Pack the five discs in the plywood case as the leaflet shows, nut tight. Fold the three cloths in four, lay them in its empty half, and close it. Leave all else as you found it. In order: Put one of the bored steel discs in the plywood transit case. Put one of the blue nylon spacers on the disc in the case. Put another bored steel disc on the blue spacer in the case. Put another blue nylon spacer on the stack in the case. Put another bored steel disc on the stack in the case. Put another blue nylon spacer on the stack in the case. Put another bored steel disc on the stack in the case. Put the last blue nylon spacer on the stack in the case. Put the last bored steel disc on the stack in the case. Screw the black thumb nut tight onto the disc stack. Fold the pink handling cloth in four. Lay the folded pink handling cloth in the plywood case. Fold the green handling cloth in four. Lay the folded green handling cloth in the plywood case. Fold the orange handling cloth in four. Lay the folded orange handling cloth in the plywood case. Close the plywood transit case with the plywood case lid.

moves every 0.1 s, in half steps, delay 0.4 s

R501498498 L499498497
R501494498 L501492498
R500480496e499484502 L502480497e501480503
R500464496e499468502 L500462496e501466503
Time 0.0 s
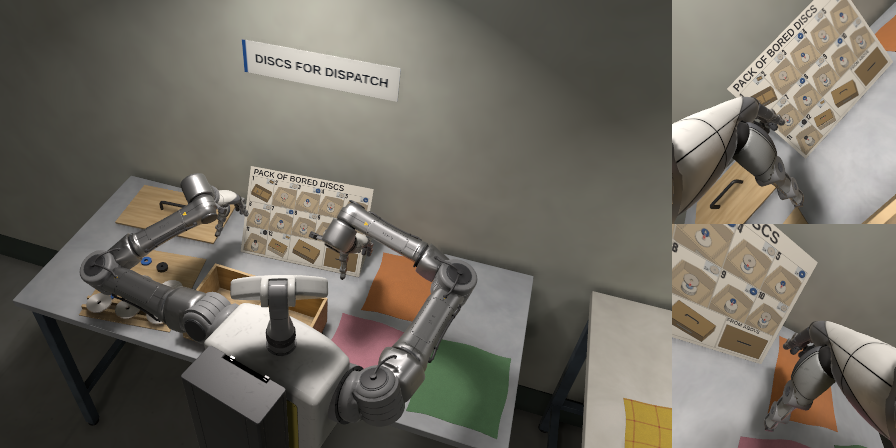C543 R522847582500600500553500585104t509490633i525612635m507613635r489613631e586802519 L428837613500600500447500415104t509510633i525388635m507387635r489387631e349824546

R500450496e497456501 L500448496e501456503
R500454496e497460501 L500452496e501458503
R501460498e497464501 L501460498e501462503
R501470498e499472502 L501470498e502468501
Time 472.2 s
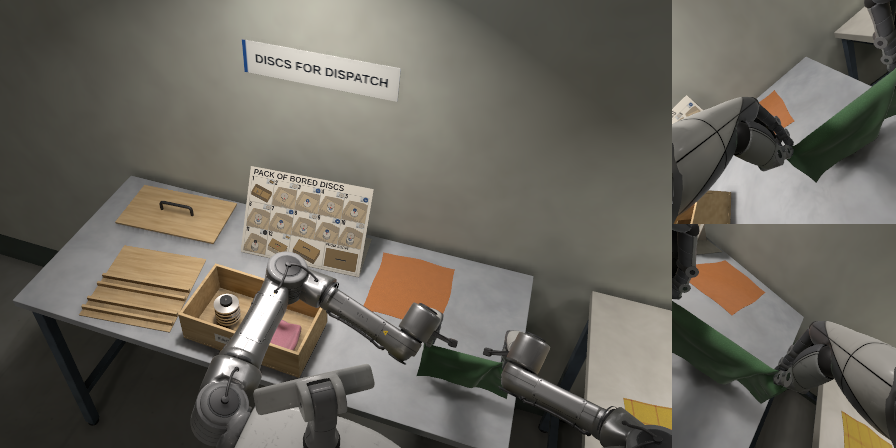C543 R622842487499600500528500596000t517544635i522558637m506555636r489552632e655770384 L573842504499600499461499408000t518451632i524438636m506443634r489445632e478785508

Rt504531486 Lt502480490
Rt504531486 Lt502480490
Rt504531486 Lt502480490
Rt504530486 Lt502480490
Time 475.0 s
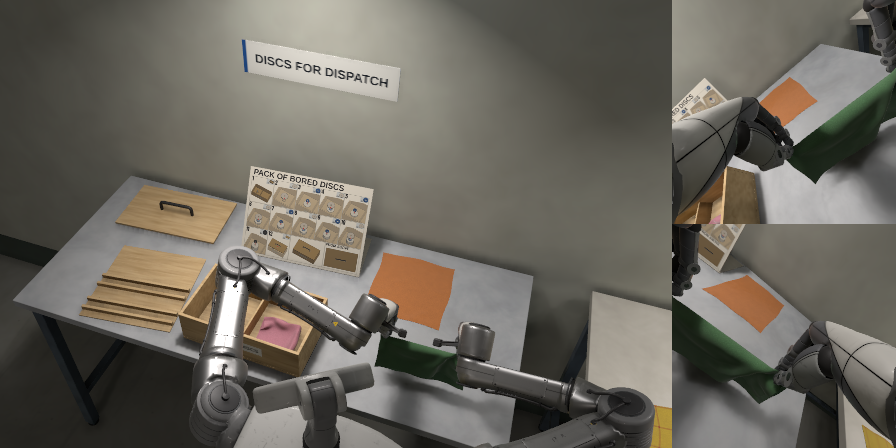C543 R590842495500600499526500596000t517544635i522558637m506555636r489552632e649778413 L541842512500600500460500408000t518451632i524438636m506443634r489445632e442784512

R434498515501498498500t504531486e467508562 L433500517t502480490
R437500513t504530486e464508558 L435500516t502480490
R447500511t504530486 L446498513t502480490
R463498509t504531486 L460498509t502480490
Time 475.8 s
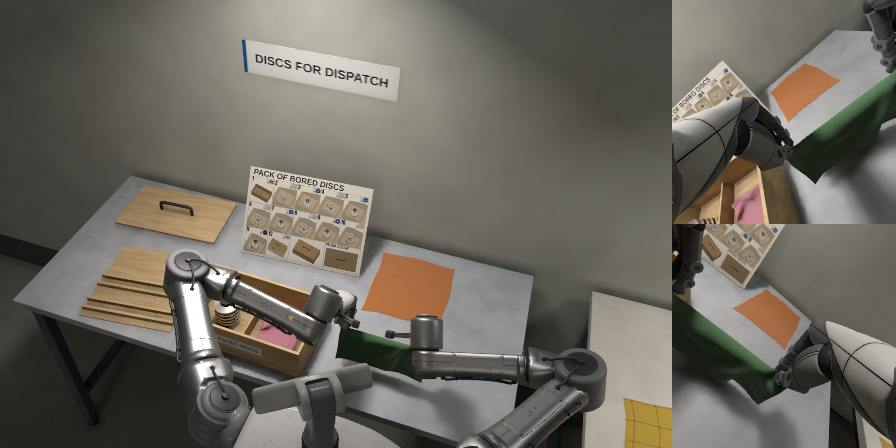C543 R564843501501600500526500597000t517544635i522558637m506555636r489552632e636781437 L515843518500600500459500409000t518451632i524438636m506443634r489445632e415782505

Rt504531486 Lt502480490
Rt504531486 Lt502480490
R503502499t504531486 L500500500t502480490
R503506502499500502500t504530486 L502504504t502480490
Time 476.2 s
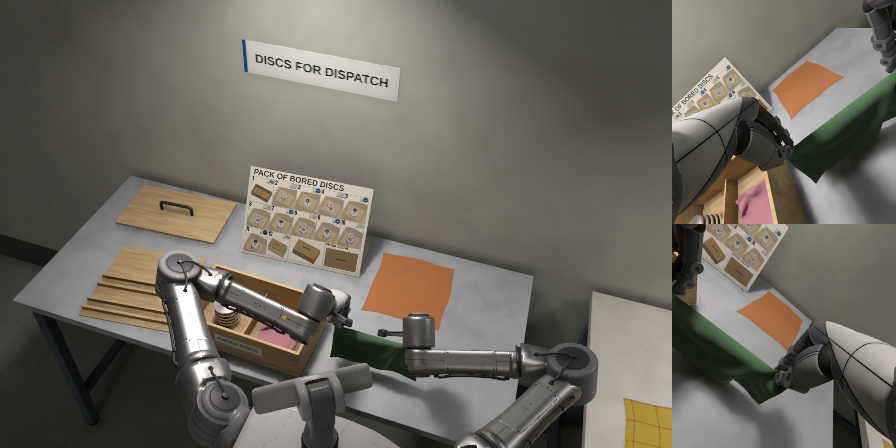C543 R562843502501600500526500597000t517544635i522558637m506555636r489552632e635782438 L513843519500600500460500409000t518451632i524438636m506443634r489445632e413782505

R505512507496500502500t504530486 L506510510497500501500t502480490
R507518511494500503500t504531486 L508518514494500503500t502480490
R509524517494500503500t504531486 L508524518494500503500t502480490
R511526518494500503500t504531486 L509526521494500503500t502480490
R510526519494500503500t504530486 L509524521494500503500t502480490
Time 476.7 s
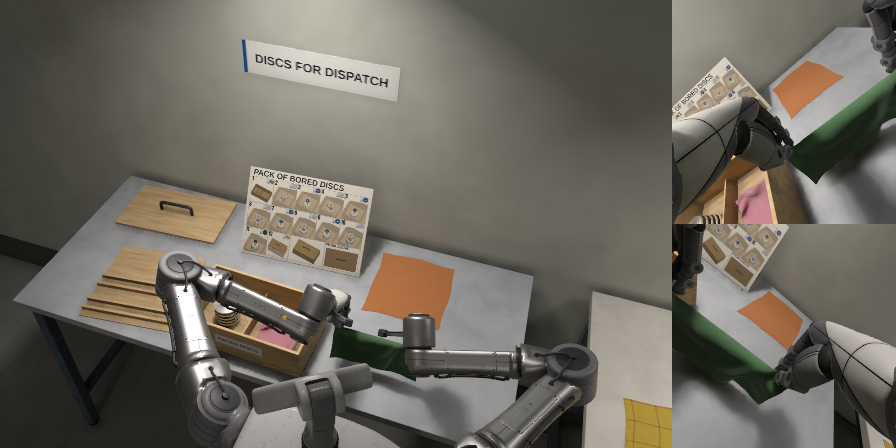C543 R562844502500600499526501597000t517544635i522558637m506555636r489552632e635782438 L513844520500600500459500409000t518451632i524438636m506443634r489445632e414783505

R511524520494500503500t504530486 L510522519494500503500t502480490
R510522522494500503500t504530486 L510524522494500503500t502480490e518504508
R510522522492500502500t504531486 L511524525494500503500t502480490
R510522522492500502500t504530486 L511522525494500503500t502480490
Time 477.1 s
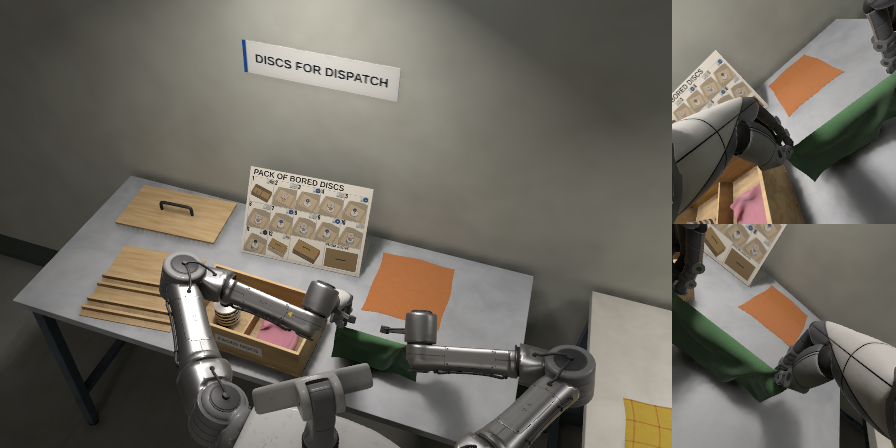C543 R563849506498600494526506596000t517544635i522558637m506555636r489552632e634785439 L515849524498600494459494409000t518451632i524438636m506443634r489445632e416785506

R512522523494498503500t504530486 L509522524494500503500t502480490
R512522523494500503500t504530486 L509522524494500503500t502480490
R510522522494500503500t504530486 L509522524494500503500t502480490
R511522525495500501500t504530486 L508520526494500503500t502480490
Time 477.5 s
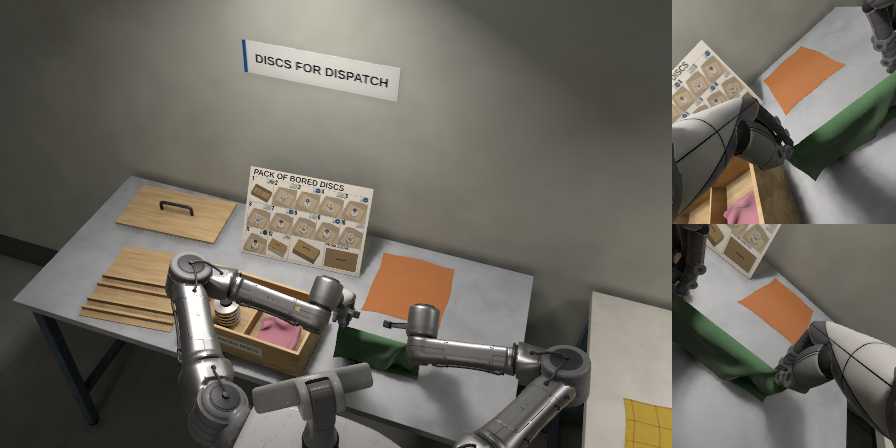C543 R565855511497599488526513596000t517544635i522558637m506555636r489552632e633787441 L516854529495599489460488409000t518451632i524438636m506443634r489445632e420786507

R511522525493500500500t504530486e487504515 L509520524494500503500t502480490
R511522525492500502500t504530486e484504516 L509522524494500503500t502480490e527510506
R512520523494500503500t504530486 L509522524494500503500t502480490e531506506
R511518525495500501500t504530486 L511518525495500501500t502480490
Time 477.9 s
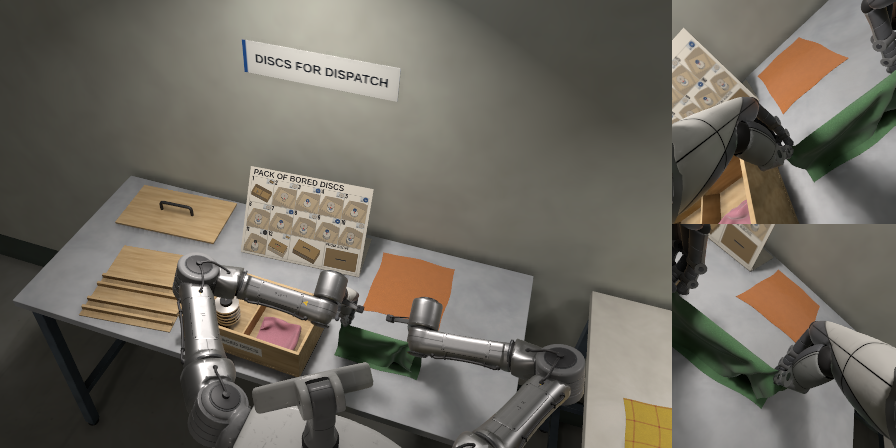C543 R567860516495598482525518595000t517544635i522558637m506555636r489552632e631789444 L518859534492598484460482410000t518451632i524438636m506443634r489445632e424788508

R509526521495500501500t504530486 L508526523494500503500t502480490
R509522524494500503500t504530486 L508524526494500503500t502480490
R509520524494500503500t504530486 L508520526495500504500t502480490
R510522522493500500500t504530486 L509520524495500504500t502480490
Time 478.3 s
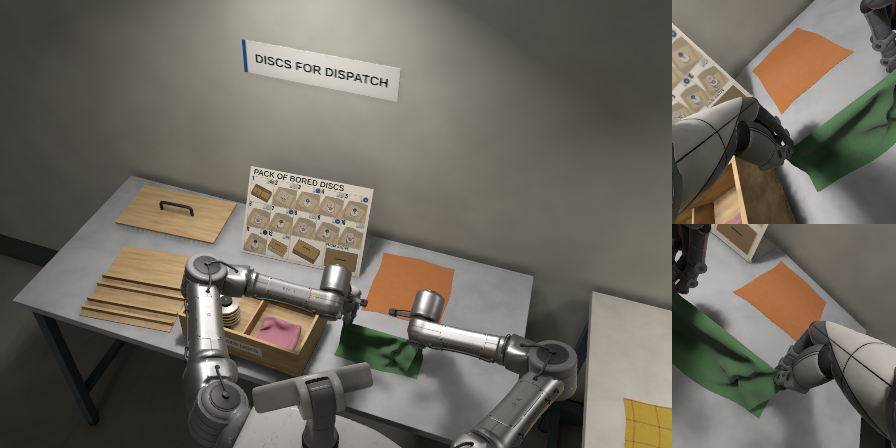C543 R569864522493597476525525594000t517544635i522558637m506555636r489552632e627790447 L520864539490597478460476412000t518451632i524438636m506443634r489445632e429789510

R510522522493500500500t504530486 L509520524494498503500t502480490
R509520524495500501500t504530486 L509522524494498503500t502480490
R509520524494500503500t504530486 L509520524494500503500t502480490
R509520524492500502500t504530486 L508520523494500503500t502480490
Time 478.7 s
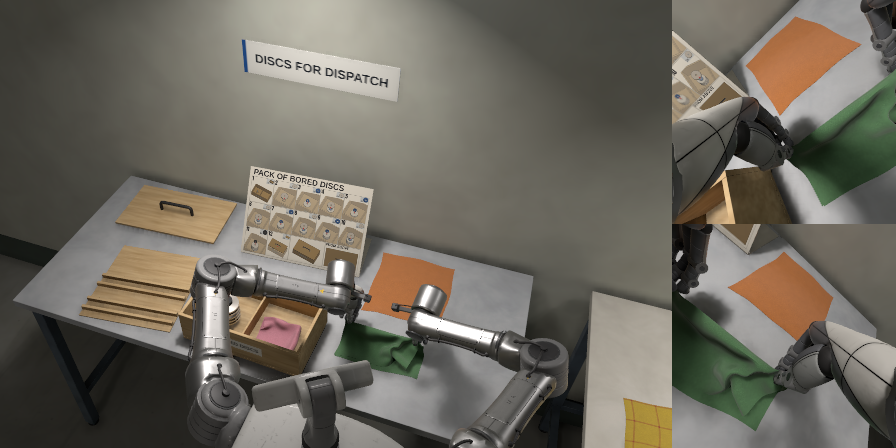C543 R570870527492595471524530592000t517544635i522558637m506555636r489552632e623793450 L522869545487595473461470413000t518451632i524438636m506443634r489445632e435792510

R508518523492500502500t504530486 L508518523494500503500t502480490
R507516520495500501500t504530486 L507516520494500503500t502480490
R506510513496500500500t504530486 L505510515t502480490
R503506506t504530486 L503504506499500502500t502480490
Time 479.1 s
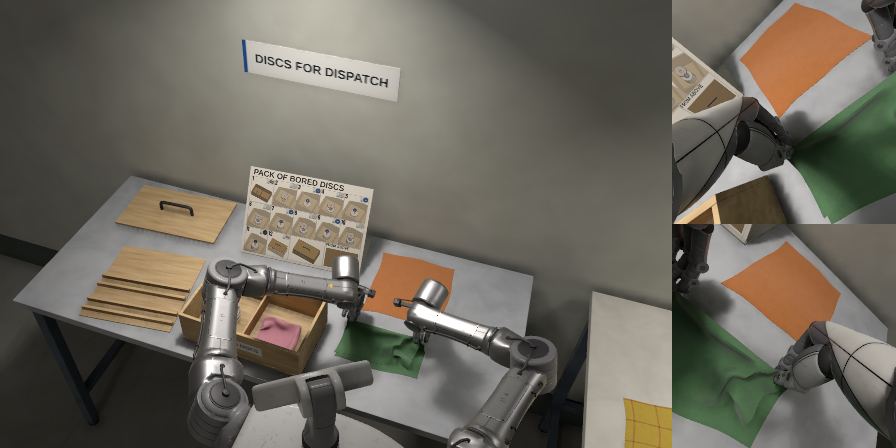C543 R572874532490593465523536590000t517544635i522558637m506555636r489552632e619795454 L524874550485593467462464415000t518451632i524438636m506443634r489445632e442795511

R500500500500500500500t504530486 Lt502480490
Rt504530486 Lt502480490
Rt504530486 Lt502480490
R501498498t504530486 Lt502480490
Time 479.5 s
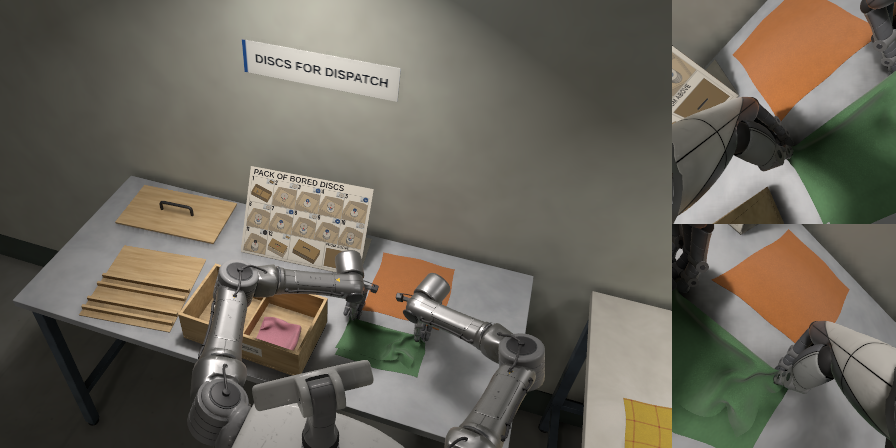C543 R573878536489591460523541588000t517544635i522558637m506555636r489552632e614797457 L525877554484591463463460416000t518451632i524438636m506443634r489445632e447797511

Rt504530486 Lt502480490
Rt504530486 Lt502480490
R501498498t504530486 L501498498t502480490
Rt504530486 Lt502480490
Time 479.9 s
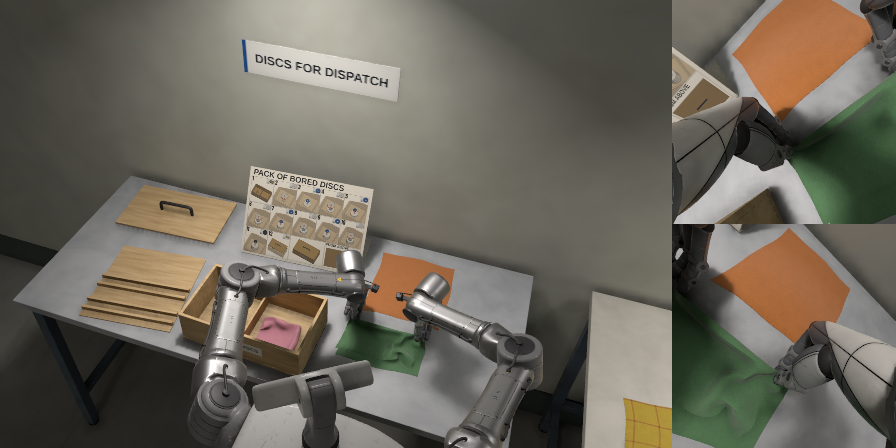C543 R573878537489591461523541588000t517544635i522558637m506555636r489552632e614797457 L525877554483591463463459416000t518451632i524438636m506443634r489445632e447797511

R502498497t504530486 Lt502480490
Rt504530486 Lt502480490
Rt504530486 Lt502480490
Rt504530486 Lt502480490i498517493
R501496498t502518492i501489496m500498498r500507501 L499500497t500491495i499510496m500499499r500494501
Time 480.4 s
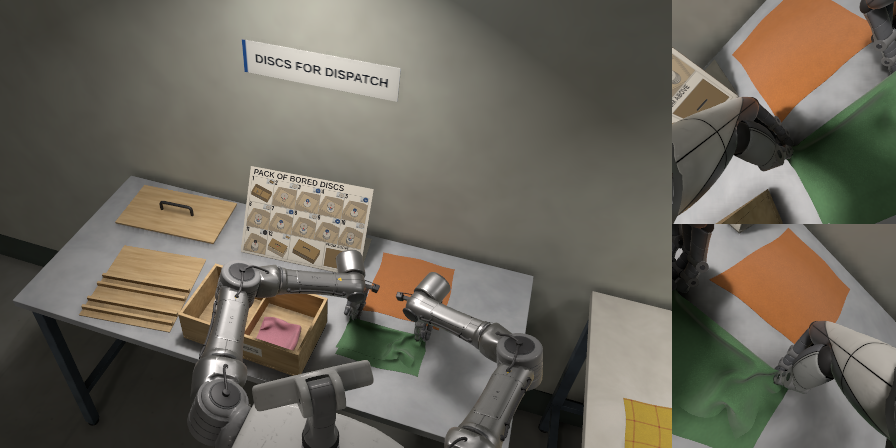C543 R573878537489591461523541588000t517544635i522558637m506555636r489552632e614797457 L526877555483591463463459416000t518451632i524438636m506443634r489445632e447797511

Rt499496498i503509500m500512500r499518501 Lt497510501i500495499m501487501r500488500
R499496497t497480500i502519499m500517500r500525500 L498498499498500499500t496524502i500485500m500484501r500475501
R499496497t496477500i501519500m500522500 Lt495527502i500482500m500485501r500482500
R499494497t497483501i500514499m500514500r500511499 L499494497t497518502i500488501m500489501r500491499
R499492497t499494500i500505499 L500492496t499506500i500496500r500498499
R499492497 L499492497t500501500
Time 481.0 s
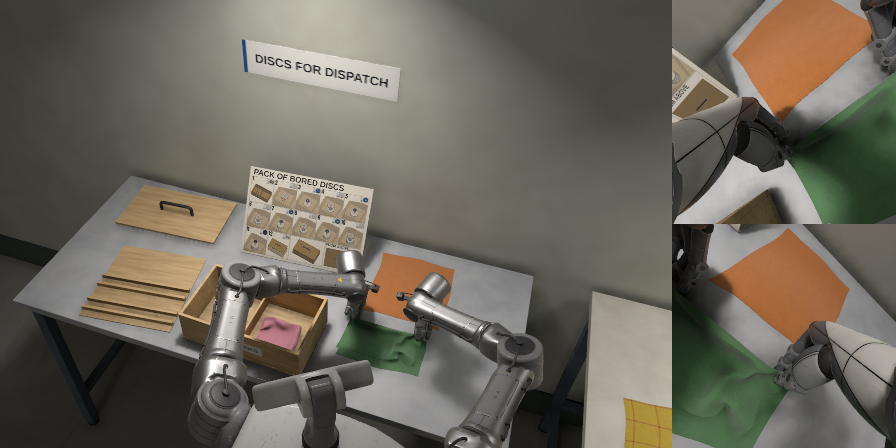C543 R574878537489591461523541588002t517543633i524561636m506561635r488564632e615797456 L526878554483591463463459416003t518455632i524437635m506435634r489436632e447797511

R499490497501500498500 L499490497
R499488497 L499488497503500499500r500499500
R499484497504500498500 L499484497505500499500
R498478496508500498500 L498478496509500496500
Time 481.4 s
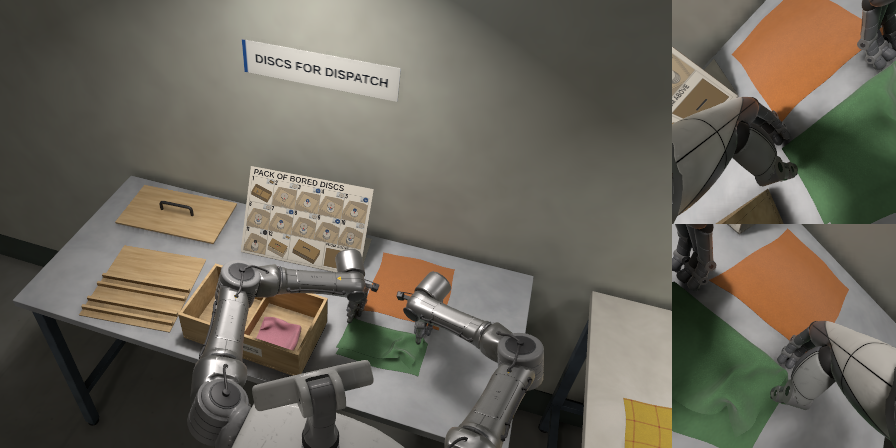C543 R574877537489591461523541588040t514522634i525579635m506579635r488579631e615797456 L526877554484591462463459417040t514478634i525421635m506422636r489422631e447797511

R495470493513500498500 L496470491510500494500
R495462485515500497500 L495462485514502492500
R495458481516500496500 L494458483517500491500
R492458477519500495500 L492458477516500493500
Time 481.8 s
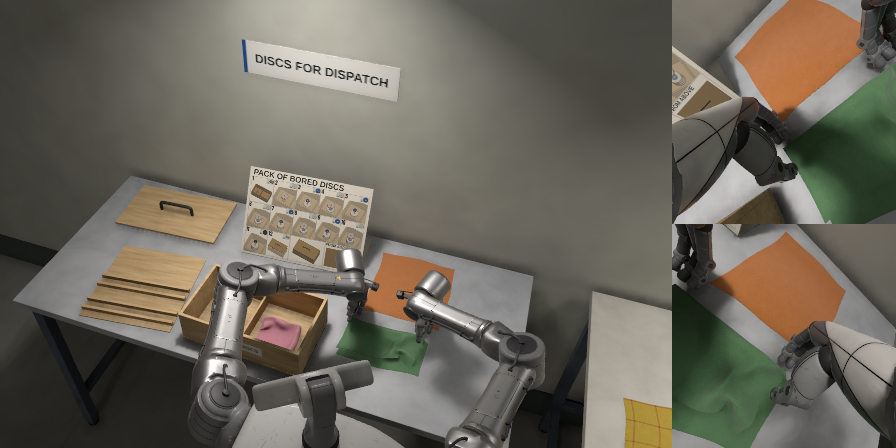C543 R574874537491592463524539589040t514522634i525579635m506579635r488579631e616795456 L526875555484592465463461416040t514478634i525421635m506421636r489421631e445795511

R491460476519500495500 L492462477516500493500
R492468477515500497500e517488487 L491468479516500493500
R494478483511500497500e510490490 L492478482512500495500
R495488488506500497500 L495488488506500497500
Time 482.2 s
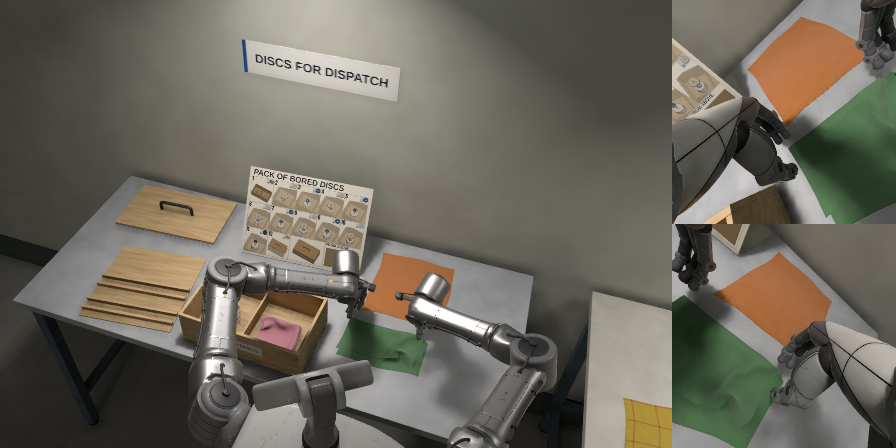C543 R573867534493596474525527593040t514522634i525579635m506579635r488579631e623792451 L525867552489596476461473412040t514478634i525421635m506421636r489421631e436792511

R499498495503500499500
hold
hold
R499496495500494500500t500502500i500499500m500498500r500498500 L502498497500506500500t500499500i500501500m500502500r500502500
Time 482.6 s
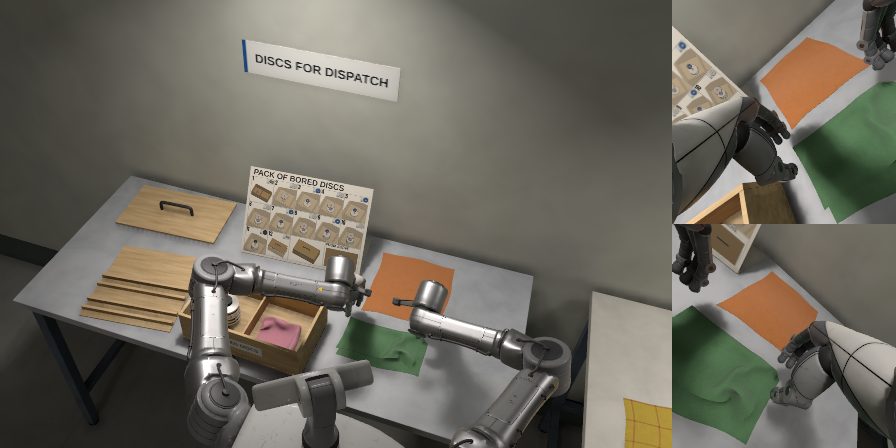C543 R572861531496599485525516595040t514522634i525579635m506579635r488579631e626789448 L523861549493599486460484410040t514478634i525421635m506421636r489421631e430790510

R496496491503488499500t500504499m500499500 L502496497499512497500t500497500
R494496487504480500500t501510498i500496499m500498499 L504496498499520497500t501489498i500506499m500504499
R495496485504474500500t500501500i501500500m500499500 L506496501500526496500t500500501i501500500m500501500
R495496485506470501500i500500501 L508494502500530496500t500502500i500500501m500499500
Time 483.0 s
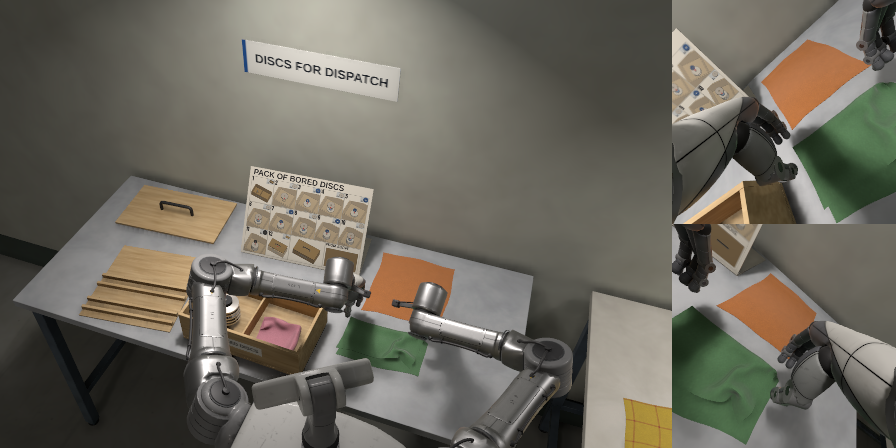C543 R572861531496599485525515596040t514522634i525579635m506579635r488579631e627789447 L524861549494599486459485410040t514478634i525421635m506421636r489421631e430790510

R493496484507468500500t499495501i500501501 L509494501500532496500t499504501i500498501
R493494484507468500500 L509494501501532494500m500499500
R491494483506468501500t500499500 L509496501501532494500
R491496483506466501500 L507496500499532495500
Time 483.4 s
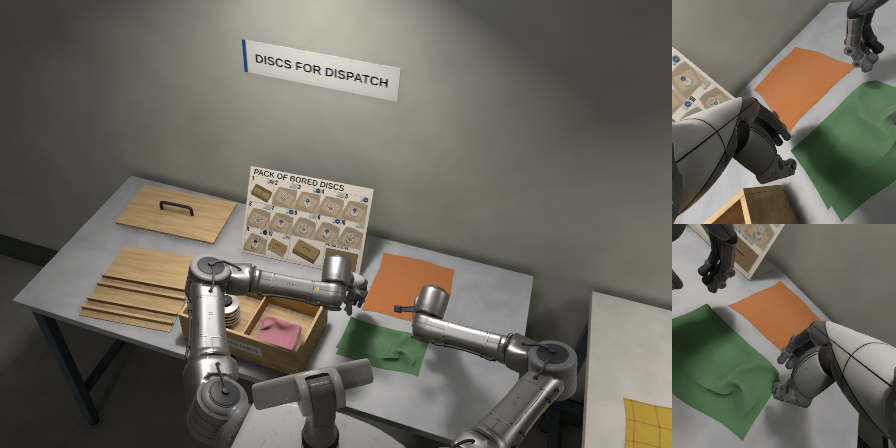C543 R571860529499599488509512599033t515528634i525577635m506577635r488577631e630789444 L525861549494599487445485418033t515473634i525424635m506424635r489422631e429790509

R493496484507466500500e511490488 L509494501499532495500
R493496484507468500500 L509494501500532496500e511490502
R493494484506468501500 L509494501500532496500e511490502
R491492483506468501500 L509490501501532494500e512492502
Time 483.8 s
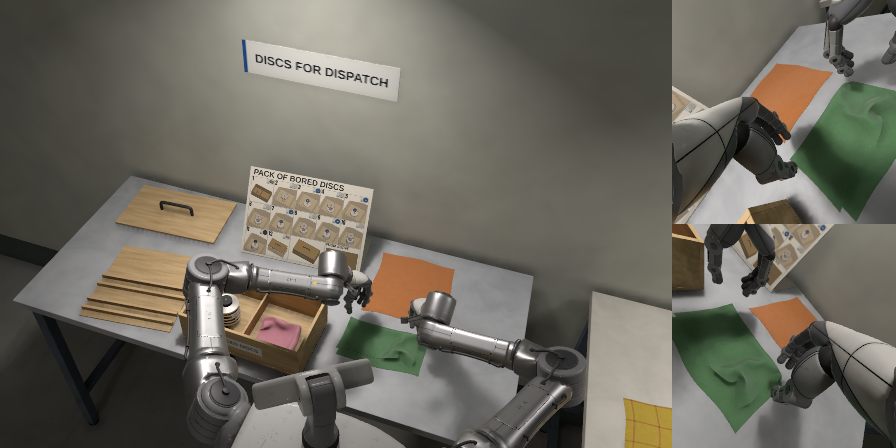C543 R569860526501600493485507599036t514524634i525577636m506577635r488577631e633789440 L527860550494599489426488433036t514475634i525423636m506423635r489422631e428789509

R492498482504468500500 L508498498499532495500e519500504
R495492485507468500500 L509492501500532496500
R493496484507468500500 L509496501500532496500
R490500485506468501500 L507498500500532496500
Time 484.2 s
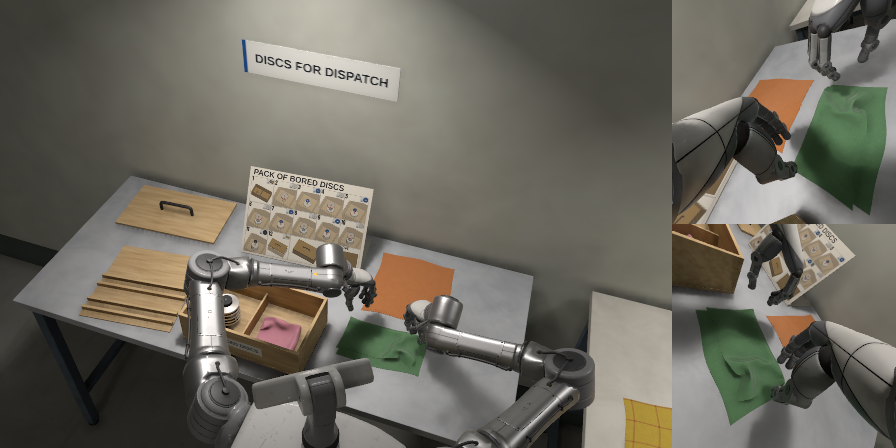C543 R568859523503600498462502592036t514524634i525577636m506577635r488577631e636786437 L529860550495599490412491453036t514475634i525423636m506423635r489422631e429787510

R485498489504468500500 L513498498500534496500
R476502493504466498500 L519502495498534496500
R469506498504466498500 L526504492498532496500
R464510502502468497500 L532506488498532496500
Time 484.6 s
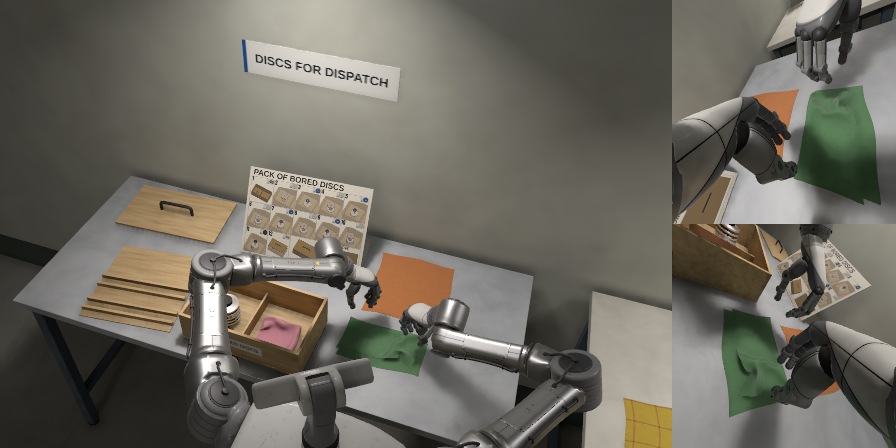C543 R566859521503600504441498581036t514524634i525577636m506577635r488577631e637783435 L531859551496600491403494475036t514475634i525423636m506423635r489422631e433787510

R459512504502468497500 L536510486497532498500
R458512506502466497500 L539510483497532498500
R458514506502466497500 L539512483497532498500
R458520506501468494500 L538520482497530498500
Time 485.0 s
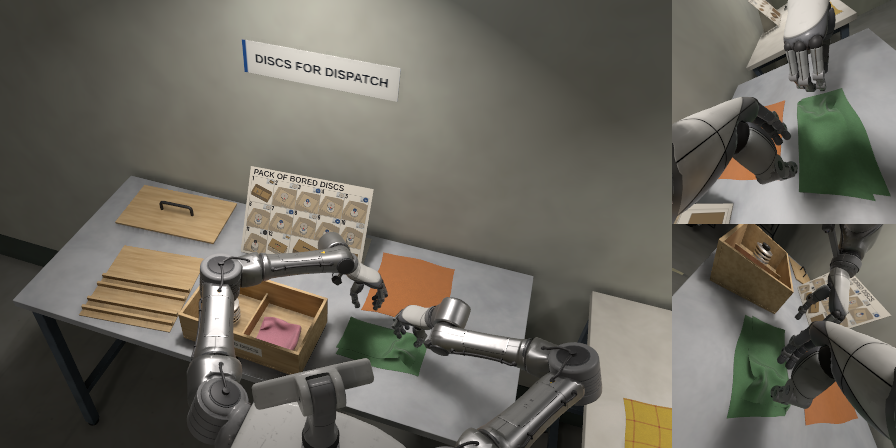C543 R561860520503600508423497563036t514524634i525577636m506577635r488577631e634778440 L536860550497600490400497500036t514475634i525423636m506423635r489422631e441792511

R459528507503472495500 L533532482498526499500
R466544508501482498500 L529548482498516499500e563528487
R470558508 L523562483
R478554506 L516554488
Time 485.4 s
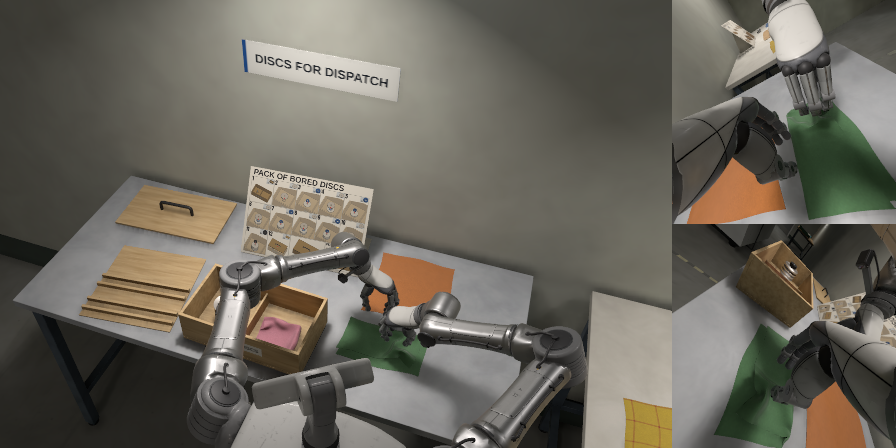C543 R552863522503599510410499543036t514524634i525577636m506577635r488577631e626777448 L544863547496599488403499523036t514475634i525423636m506423635r489422631e455798510

R486540504 L509540489
R493518500 L502518492503500499500
R497504498 L500504496
hold
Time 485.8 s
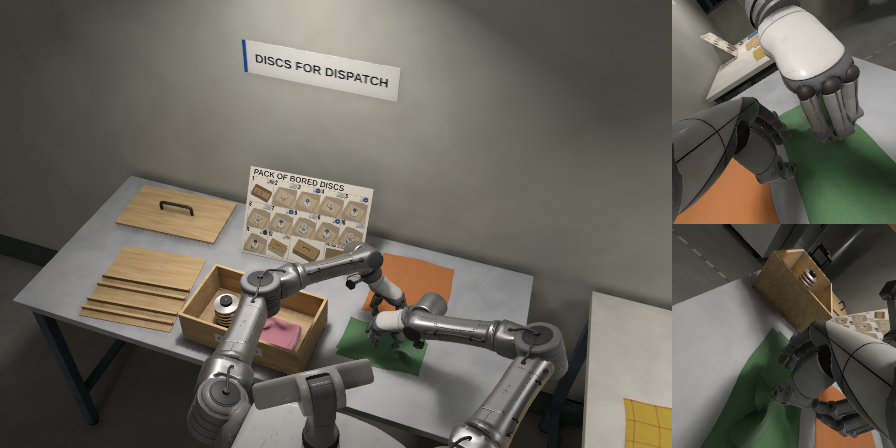C543 R546874524503599511405500532036t514524634i525577636m506577635r488577631e620785454 L550874544496599487406500533036t514475634i525423636m506423635r489422631e464805508

hold
hold
hold
R498498496
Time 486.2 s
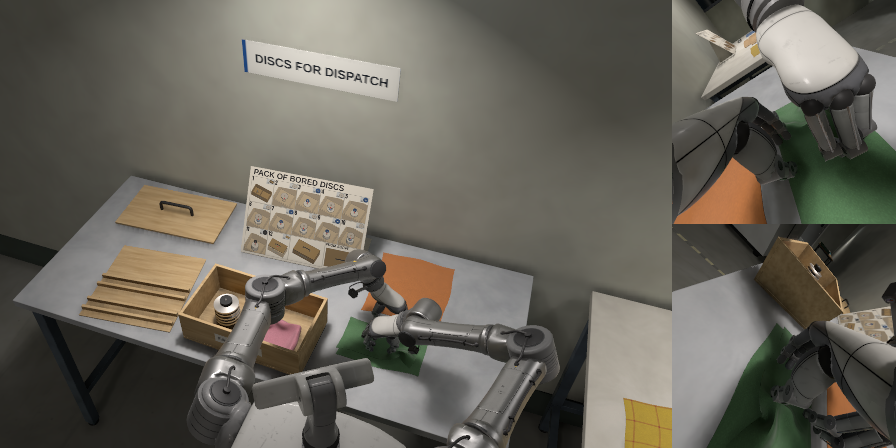C543 R544878524503599511405500533036t514524634i525577636m506577635r488577631e619787454 L551878543496599488406500533036t514475634i525423636m506423635r489422631e464806508

hold
R497498498
hold
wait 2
R499502497 L498502496
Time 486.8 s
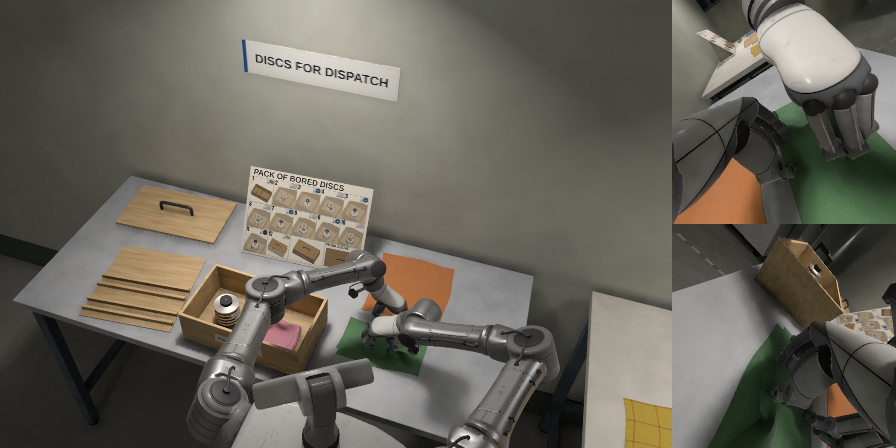C543 R544878524503599511405500533036t514524634i525577636m506577635r488577631e619787454 L551878544496599488406500533036t514475634i525423636m506423635r489422631e464806508

R499512497 L498510496
R498518499 L499516495
R500518500 L499516495
R500516500 L499512495
R501514498 L496512495
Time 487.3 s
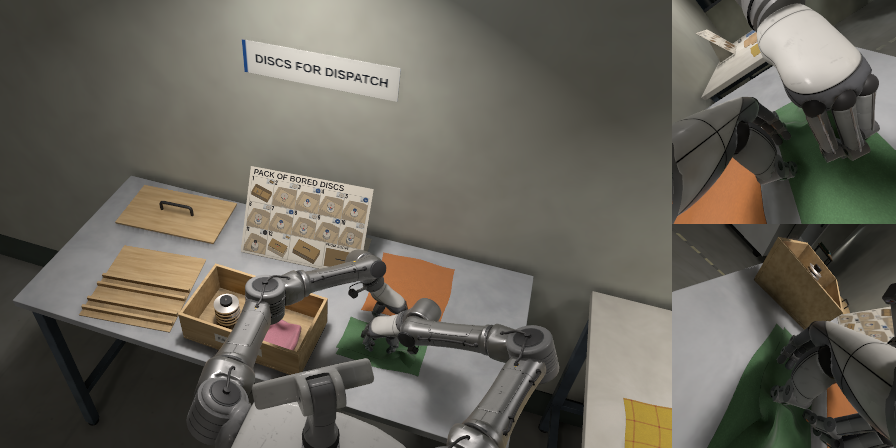C543 R544878525503599511405500533036t514524634i525577636m506577635r488577631e619788454 L551879543496599488406500533036t514475634i525423636m506423635r489422631e464807508

R502510497 L498510496
R502508497 L498508499
L498506499t500501500
R501506498
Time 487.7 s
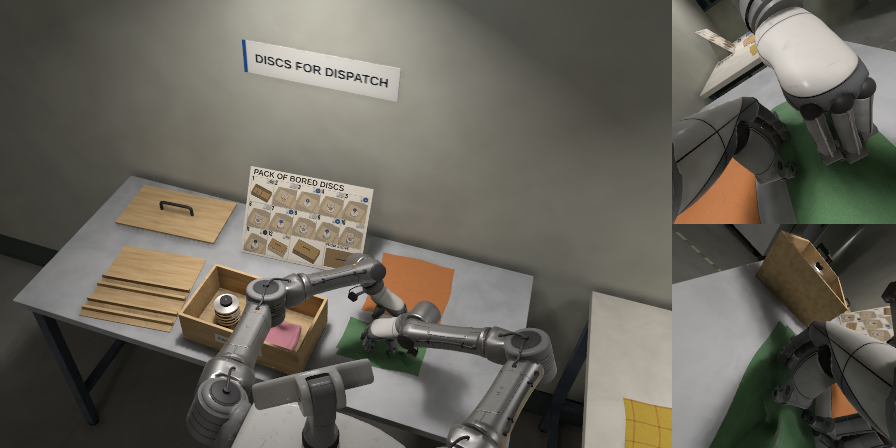C543 R544881525503599511405499533036t514524634i525576635m506577635r488577631e618790455 L551881543496599488406501533036t514475634i525423636m506423635r489422631e465808507

L497504498m500499502
R502504497 L497502498
hold
Lm500498501
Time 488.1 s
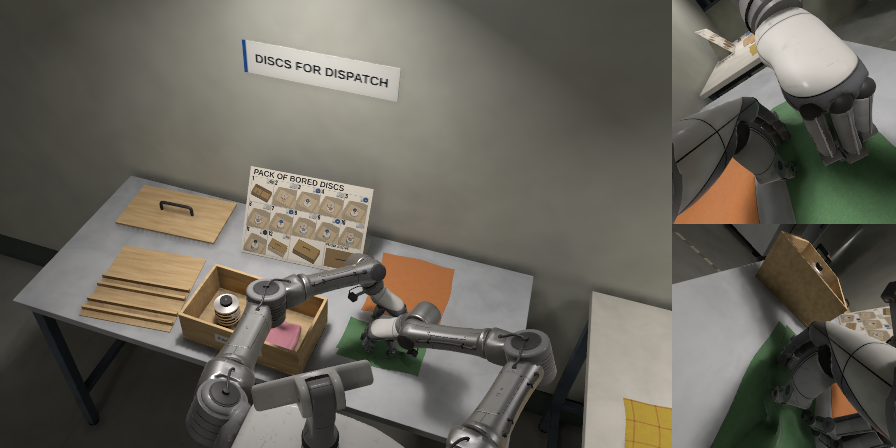C543 R544881525503599511405499533036t514524634i525577635m506577635r488577631e618790455 L551881543496599488406500533036t514475634i525423636m506424634r489422631e465808507

Ri501501500
Lt500501500
hold
Lm500498501
hold
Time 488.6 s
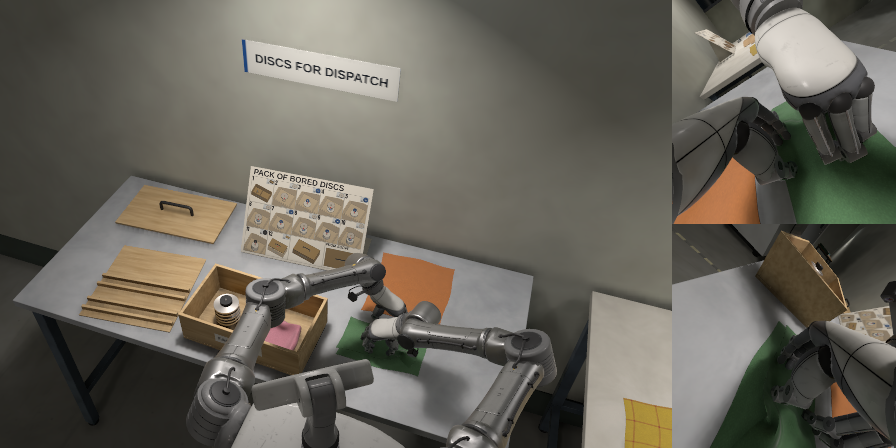C543 R544881525503599511405499533036t514524634i525577635m506577635r488577631e618790454 L551881543497599488406501533036t514476634i525423636m507423635r489422631e465808507

hold
Rt500503500i500497500m500497500r500496500 Lt500497500i500505499m500503500r500504500
Rt501505500i500496500m500495500r500495500 Lt501496500i500507499m500505500r500505500
R499506497m500495500r500495500 Lt501496500r500505500
Rt501504500i500496500m500495500r500495500 L499502497t501496500i500504500m500504500r500505500
Rt501504500i500496500m500495500r500495500 Lt501496500i500503500m500504500r500505500
R502504497i500496500m500495500r500495500 Li500503500r500505500
Rt501504500i500496500m500495500r500495500 Lt501496500i500504500m500504500r500505500
